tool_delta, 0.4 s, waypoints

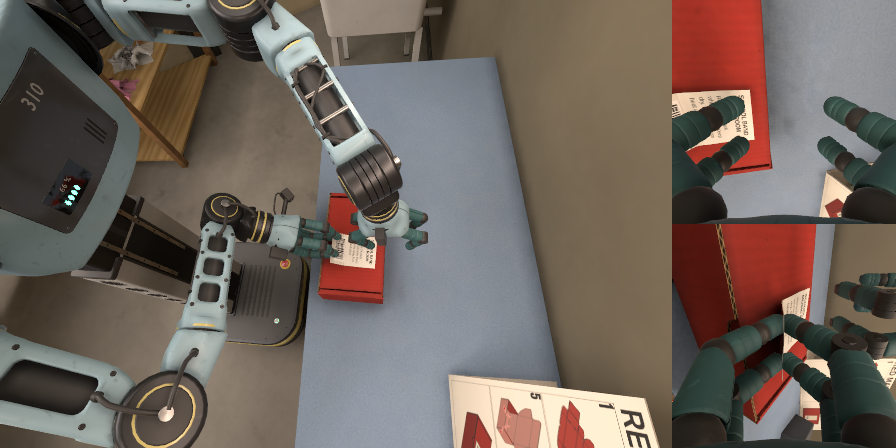R -77 589 207, 85 53 -9, 52 -85 -6, 0, tips 19 -5 130, 19 4 131, -19 3 130, -19 -7 129. L 40 565 209, 17 99 -2, 98 -17 -11, 56, tips 19 36 119, 19 -36 119, -19 -37 119, -19 36 119. Base. Camera 682, -11 91 39, 99 12 0

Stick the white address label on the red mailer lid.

R501499501500501499500t500522486i500463470m500466473r500533476 L483493527500500500499t500500500i500500500m500500500r500500500 B500500500
